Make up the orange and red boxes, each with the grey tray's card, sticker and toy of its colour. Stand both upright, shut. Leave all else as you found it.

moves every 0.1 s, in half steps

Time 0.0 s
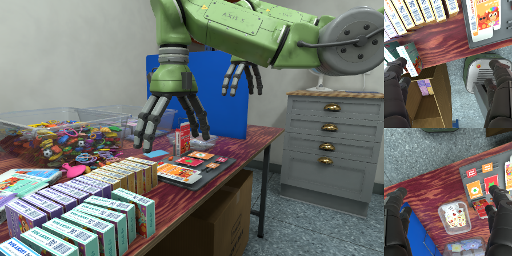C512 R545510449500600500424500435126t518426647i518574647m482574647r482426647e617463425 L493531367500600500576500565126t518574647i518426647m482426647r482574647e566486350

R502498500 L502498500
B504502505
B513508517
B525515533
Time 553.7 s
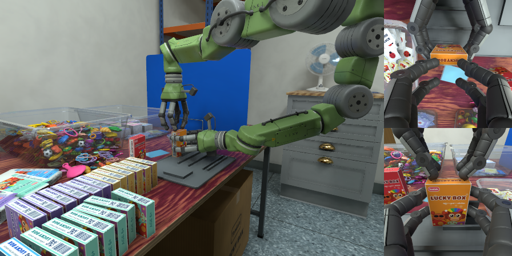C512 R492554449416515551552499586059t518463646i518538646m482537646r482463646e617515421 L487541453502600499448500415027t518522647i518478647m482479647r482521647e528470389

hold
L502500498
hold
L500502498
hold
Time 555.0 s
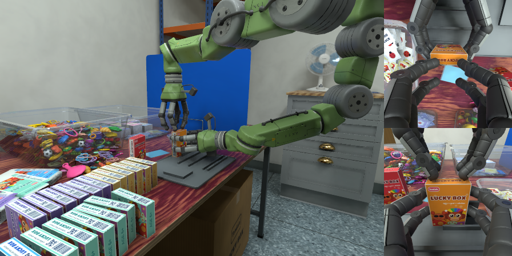C512 R492554449416515551552499586059t518463646i518538646m482537646r482463646e617515420 L487541453502600499448500415027t518522647i518479647m482479647r482521647e528470389

L502488498
L500484498
L500480498
L498478498
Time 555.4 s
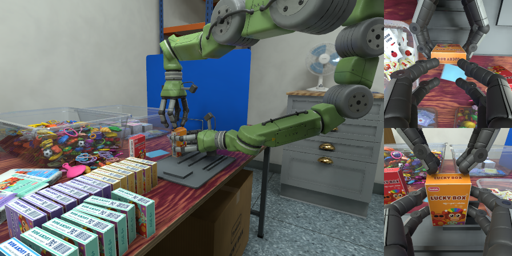C512 R492554449416515551552499586059t518463646i518538646m482537646r482463646e617515421 L487538453502600499448500415027t518522647i518478647m482479647r482521647e528469389

L496478498
L496484498
L500492498
hold
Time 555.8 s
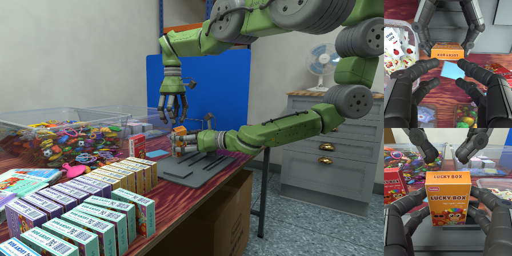C512 R492554449416515551552499586059t518463646i518538646m482537646r482463646e617515421 L486535452502600499448500415027t518522647i518478647m482479647r482521647e528467389

hold
hold
hold
hold
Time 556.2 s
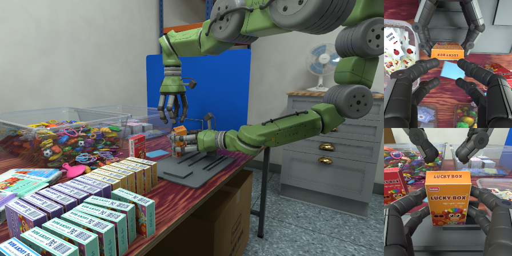C512 R492554449416515551552499586059t518463646i518538646m482537646r482463646e617515421 L486535452502600499448500415027t518522647i518478647m482479647r482521647e528467389

hold
L500480498
L498462500500494500500e496488502
L488454500500474500500e490486504
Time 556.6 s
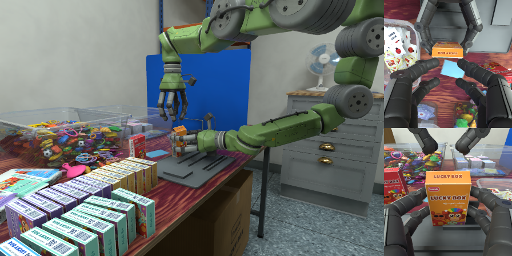C512 R492554449416515551552499586059t518463646i518538646m482537646r482463646e617515421 L486532453502600499449500414027t518522647i518478647m482479647r482521647e528466389

L476456497500452500500e484482508
L466462497500434500500e478478507
Re498498500 L458470499500422502500e474482511
L456474499500418502500e472480511
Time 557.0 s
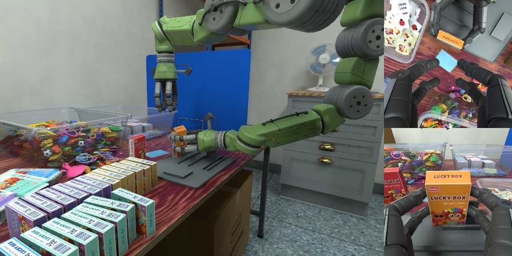C512 R492554449416515551552499586059t518463646i518538646m482537646r482463646e617515421 L479524453502600500492500400027t518522647i518478647m482479647r482521647e524462390

L456474499500416502500e472478511
Re500502500 L458476499500416502500e472478511
Re498498500 L460474499500420502500e472480511
L466478499500432502500e476476509
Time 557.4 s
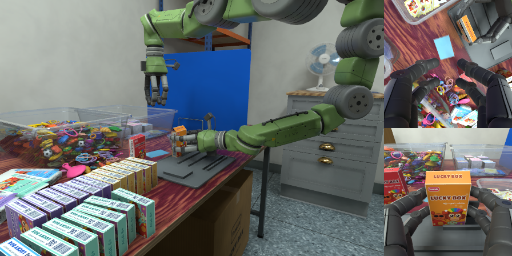C512 R492554449416515551552499586059t518463646i518538646m482537646r482463646e617515421 L470519453501600500550499413027t518522647i518478647m482479647r482521647e518458393

L476484499500450502500e482484508
L488492498500474500500e490496504
Le496500500
hold
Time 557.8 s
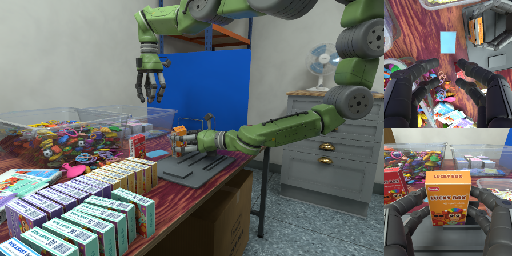C512 R492554449416515551552499586059t518463646i518538646m482537646r482463646e617515421 L466517453501600500569499428027t518522647i518478647m482479647r482521647e515456394

L502498498500500502500
hold
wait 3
Lt500502501i500498501m500497501r500503501
Lt500512503i500485504m500485504r500515504
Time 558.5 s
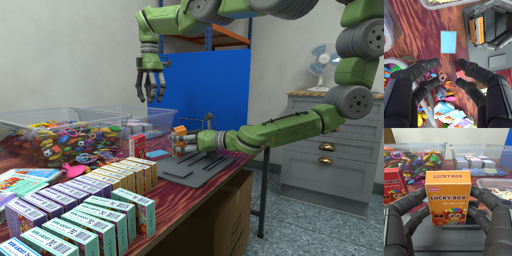C512 R492554449416515551552499586059t518463646i518538646m482537646r482463646e617515421 L466517453500600500569500428028t518522647i518478647m482478647r482522647e516456394

Lt500535504i500466504m500466504r500534504
Lt500544501i500459501m500459501r500540501
Lt500536497i500462496m500462496r500538496
Lt500519496i500476495m500476495
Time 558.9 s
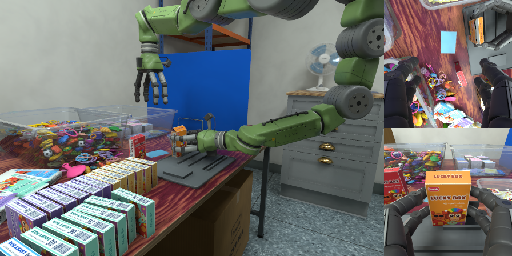C512 R492554449416515551552499586059t518463646i518538646m482537646r482463646e617515421 L466517453500600500569500428111t518565650i518438650m482438650r482561650e516456394

Lt500508497
Lt500505498
Lt500503499
Lt500501500i500500499r500500499
